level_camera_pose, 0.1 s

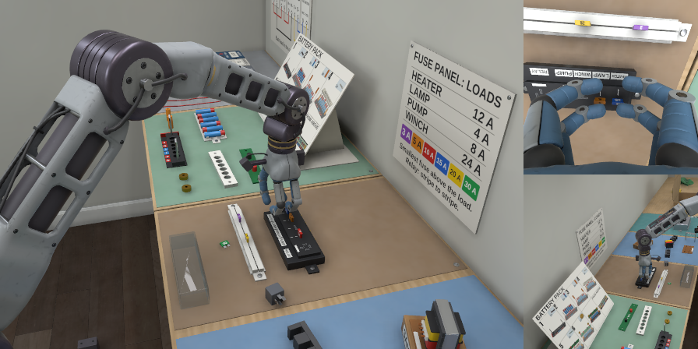R 33 623 885, -4 100 -1, -35 0 94, 23, tips 18 -17 132, 18 22 136, -18 15 131, -18 -15 130. Base. Camera 681, 0 52 85, 100 1 0
R508656471496600499465500594023t500500500i500500500m500500500r500500500 B500500500

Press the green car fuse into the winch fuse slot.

R495657464491599496457500590022t500498499i500497495m500504500r500496500
